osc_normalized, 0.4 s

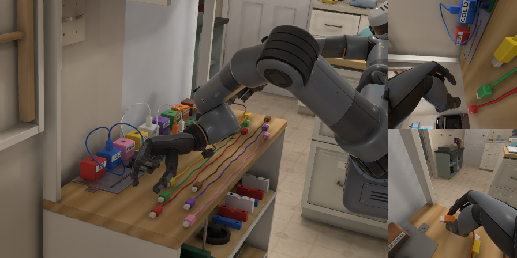R 529 -461 42, 56 11 -82, 9 -99 -8, 2, tips 16 34 123, 25 61 124, 6 44 66, -13 42 59. L 542 279 57, 7 76 -64, -96 -11 -24, 18, tips 16 -22 123, 26 -70 124, 6 -44 75, -13 -40 66. Base. Camera 162 1356 607, 24 -91 -34, -95 -29 8

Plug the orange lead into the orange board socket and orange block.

[-0.090, -0.143, 0.062, 0.043, 0.077, -0.803, 1.00, 0.009, 0.041, -0.017, 0.000, -0.035, -0.013, 0.000, 0.006, -0.006, -0.001, 0.005, -0.008, 0.000, 0.000, 0.000, 0.000, 0.000, 0.000, 0.62, 0.000, 0.000, 0.000, 0.000, 0.000, 0.000, 0.000, 0.000, 0.000, 0.000, 0.000, 0.000, 0.000, 0.000, 0.000]
